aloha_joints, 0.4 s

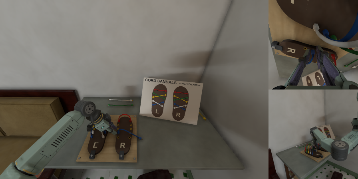R joints -96 80 82 119 79 83 -140, 612 160 68, 19 -38 -91, 89 45 0, 20. Torso joints 618. Base. Camera 245 6 608, 84 6 -54, 7 -100 0
[-1.668, 1.395, 1.428, 2.085, 1.372, 1.445, -2.448, 0.17, 0.618, 0.000, 0.000, 0.000]

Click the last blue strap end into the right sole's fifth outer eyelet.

[-1.625, 1.422, 1.340, 2.048, 1.307, 1.561, -2.069, 0.19, 0.619, 0.000, 0.000, 0.000]
